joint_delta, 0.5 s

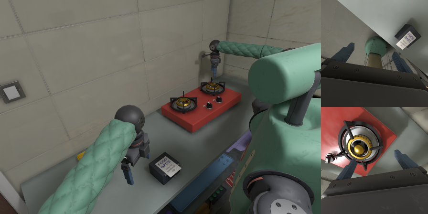R joints 70 105 -72 85 95 -90 -38, 441 -974 216, -1 1 -100, 33 -94 -1, 110. L joints 99 51 -78 138 107 -98 89, 486 146 319, 0 0 -100, 0 -100 0, 110. Torso joints 635. Base. Camera 193 521 863, 38 -75 -54, -91 -40 -7

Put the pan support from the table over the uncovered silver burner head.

R523554527561511449512501 L500499500498501499500500 T499 B500500500
